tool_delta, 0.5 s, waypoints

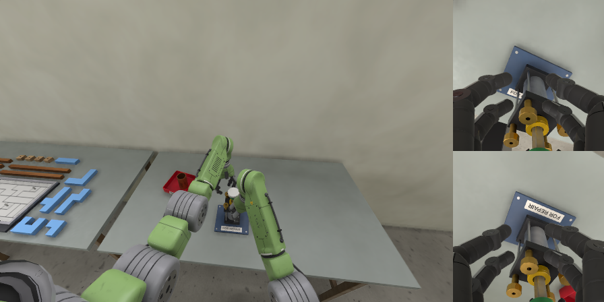R 71 673 374, -4 99 12, -95 0 -32, 38, tips 18 -27 147, 18 27 147, -18 27 147, -18 -26 147. L -8 674 510, 4 99 -12, 95 0 32, 38, tips 19 27 147, 18 -27 147, -18 -27 146, -18 26 146. Base. Camera 846, 0 64 76, 100 0 0

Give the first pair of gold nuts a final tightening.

R509500498500500500501t500499500i500501500r500498500 L508499498500500500501t500500500i500499500m500499500r500503500 B500500500
